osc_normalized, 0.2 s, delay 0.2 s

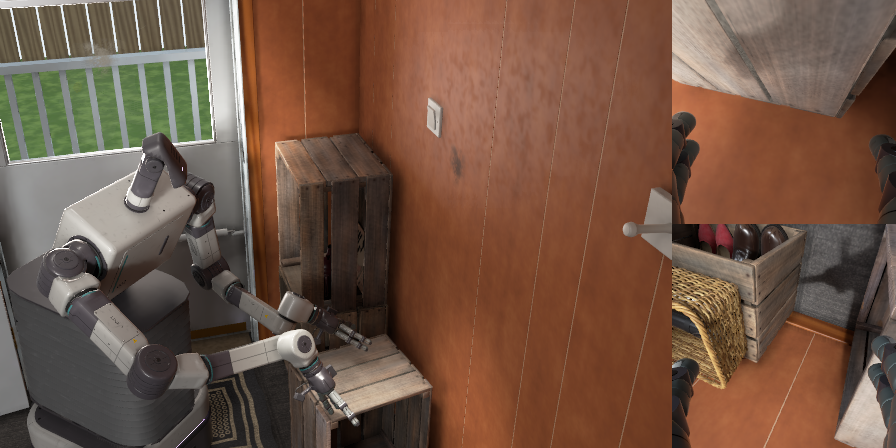R 804 43 512, 55 9 -83, -73 54 -42, 126, tips 0 -75 146, 12 74 147, -12 74 147. L 670 386 500, 69 49 -54, -68 70 -23, 126, tips 0 75 145, 12 -74 147, -12 -74 147. Camera 1556 -1347 1947, -43 77 -48, 87 48 0

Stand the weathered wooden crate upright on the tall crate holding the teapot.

[0.031, -0.006, -0.128, -0.007, 0.033, -0.053, -1.00, 0.000, 0.000, 0.000, 0.000, 0.000, 0.000, 0.000, 0.000, 0.000, -0.002, 0.009, -0.110, -0.038, 0.001, -0.010, -1.00, 0.000, 0.000, 0.000, 0.000, 0.000, 0.000, 0.000, 0.000, 0.000]
